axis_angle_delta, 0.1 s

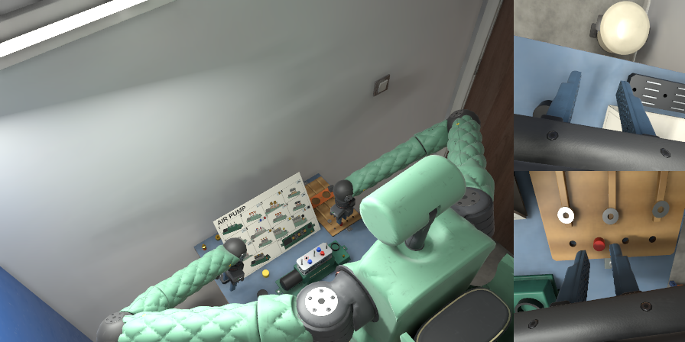R 541 -230 53, 0 0 -100, 17 -99 0, 24. L 535 338 124, 0 27 -96, 100 0 0, 42. Base. Camera -205 496 1636, 58 -28 -76, -53 -84 -10

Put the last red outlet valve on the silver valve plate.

right position: 0.0 0.0 -0.7
left position: 0.0 0.0 0.0
base: 0.0 0.0 0.0
